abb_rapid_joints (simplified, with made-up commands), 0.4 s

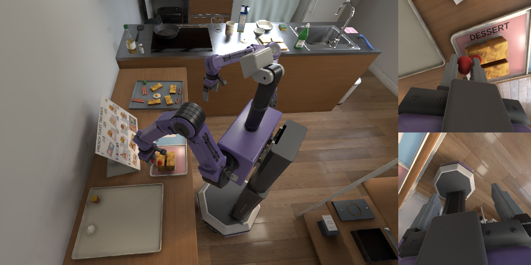R joints 151 52 54 123 -20 -105 91, 379 -191 278, 0 0 -100, 0 -100 0, 94. L joints 159 1 -9 121 15 -45 9, 427 305 133, 0 1 -100, 16 -99 0, 26. Torso joints 668. Base. Camera -46 565 1044, 33 -50 -80, -82 -57 2
T_ROB_R: MoveAbsJ [150.9,52.5,54.4,122.7,-19.9,-105.4,91.0], v10, fine, tool0;
T_ROB_R: g_MoveTo 94.0;
T_ROB_L: MoveAbsJ [159.4,1.3,-9.4,120.9,14.6,-44.6,9.0], v10, fine, tool0;
T_ROB_L: g_MoveTo 26.3;
Set_torso [668.5];
Set_base [0.0,0.0,0.0];

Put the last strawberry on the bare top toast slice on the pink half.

T_ROB_R: MoveAbsJ [150.9,52.5,54.4,122.7,-19.9,-105.3,91.0], v10, fine, tool0;
T_ROB_L: MoveAbsJ [162.7,-7.4,4.8,125.6,20.8,-42.9,19.0], v300, fine, tool0;
T_ROB_L: g_MoveTo 24.2;
